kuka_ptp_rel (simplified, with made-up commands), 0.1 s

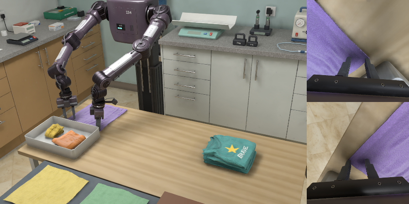R joints 62 13 -69 40 -68 -24 64, 620 -121 21, 10 9 -99, -65 76 0, 37. L joints 66 5 -78 29 -65 -14 57, 630 88 21, 9 -11 -99, 76 65 0, 37. Torso joints 822. Base. Camera 1823 1127 985, -76 -44 -47, -47 88 -5

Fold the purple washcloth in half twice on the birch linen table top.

L: PTP_REL {A1 -0.02, A2 -0.01, A3 -0.01, A4 -0.09, A5 0.04, A6 0.04, A7 -0.07}
